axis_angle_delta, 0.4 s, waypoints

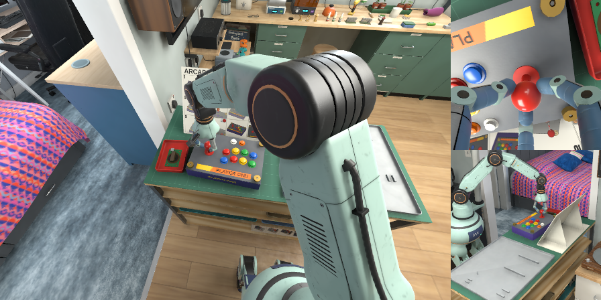R 438 341 109, 0 0 -100, 78 62 0, 28, tips 0 -22 146, 20 10 146, -19 11 146. Base. Camera 43 219 673, 56 7 -83, 13 -99 0

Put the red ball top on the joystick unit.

position: 0.0 0.0 0.0; rotation: 0.01 0.00 -1.00 55.4; gripper: 1.3; thumb: 0.0 0.8 -0.3; index: -1.0 -0.5 -0.4; middle: 1.0 -0.8 -0.5
base: 0.0 0.0 0.0
